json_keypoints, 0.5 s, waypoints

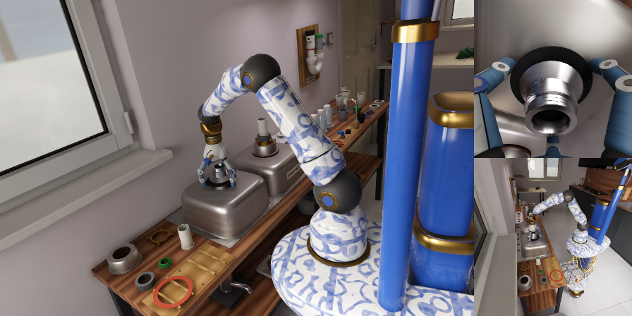R 492 -218 141, 0 1 -100, 93 -38 0, 109, tips 0 -64 147, 53 30 146, -54 31 147. Base. Camera -7 677 688, 39 -82 -42, -92 -36 -14
{"arm": {"points": [491.7, -219.1, 261.2, 432.5, -193.5, 141.1, 552.0, -242.5, 141.2], "thumb": [0.0, -64.2, 146.7], "index": [53.4, 30.4, 146.4], "middle": [-54.1, 30.5, 146.7]}, "base": [0.0, 0.0, 0.000]}

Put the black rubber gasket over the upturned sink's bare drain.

{"arm": {"points": [491.2, -218.7, 256.5, 430.3, -192.5, 136.0, 554.5, -243.4, 137.0], "thumb": [0.0, -66.8, 146.6], "index": [55.2, 31.1, 146.3], "middle": [-55.9, 31.6, 146.5]}, "base": [0.2, -0.3, -0.001]}
